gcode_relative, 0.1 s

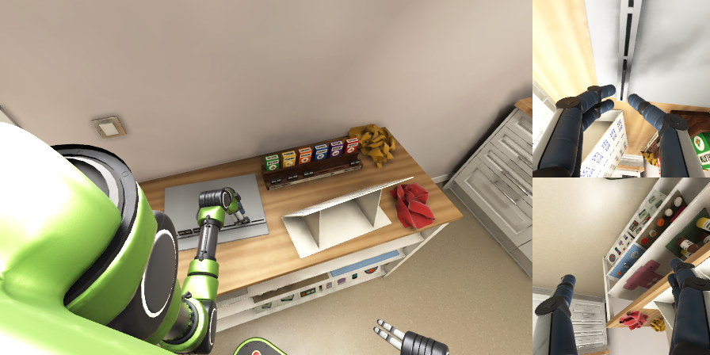R 367 -240 122, 32 17 -93, -1 98 18, 126, tips 0 -75 146, 12 74 147, -12 74 147. L 475 387 87, 21 -30 -93, 74 67 -5, 17, tips 0 18 145, 12 -16 147, -12 -17 146. Base. Head 32 52. Camera 96 40 975, 52 33 -79, 53 -85 0

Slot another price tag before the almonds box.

T2 G91 G1 X-0.2 Y0.3 Z-2.9 A0.0 B0.0 C0.0 S17.2
